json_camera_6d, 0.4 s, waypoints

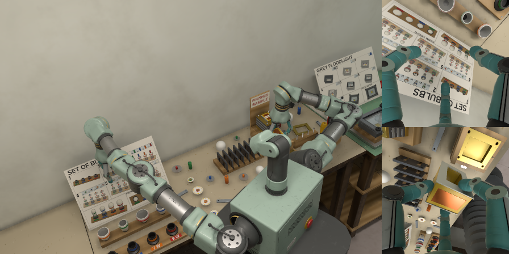R 405 27 1689, 2 75 66, 25 64 -73, 46, tips 0 -29 145, 27 16 145, -29 16 146. L -324 184 1493, 12 77 63, -5 64 -77, 84, tips 0 50 147, 43 -25 146, -43 -25 146. Base. Camera 1344, -12 -77 -63
{"right": {"position": [0.405, 0.027, 1.689], "rotation": [0.967, -0.186, 0.175, 0.254, 0.638, -0.726], "gripper": 0.046, "thumb": [0.000, -0.029, 0.145], "index": [0.027, 0.016, 0.145], "middle": [-0.029, 0.016, 0.146]}, "left": {"position": [-0.324, 0.184, 1.493], "rotation": [0.992, -0.062, -0.112, -0.047, 0.639, -0.768], "gripper": 0.084, "thumb": [0.000, 0.050, 0.147], "index": [0.043, -0.025, 0.146], "middle": [-0.043, -0.025, 0.146]}, "base": [0.000, 0.000, 0.000]}

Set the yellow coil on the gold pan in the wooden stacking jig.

{"right": {"position": [0.485, 0.054, 1.685], "rotation": [0.924, -0.272, 0.269, 0.381, 0.589, -0.713], "gripper": 0.031, "thumb": [-0.001, -0.004, 0.133], "index": [-0.011, 0.001, 0.123], "middle": [0.013, -0.005, 0.118]}, "left": {"position": [-0.324, 0.184, 1.492], "rotation": [0.992, -0.062, -0.112, -0.047, 0.639, -0.767], "gripper": 0.085, "thumb": [0.000, 0.050, 0.147], "index": [0.043, -0.025, 0.146], "middle": [-0.043, -0.025, 0.146]}, "base": [0.000, 0.000, 0.000]}
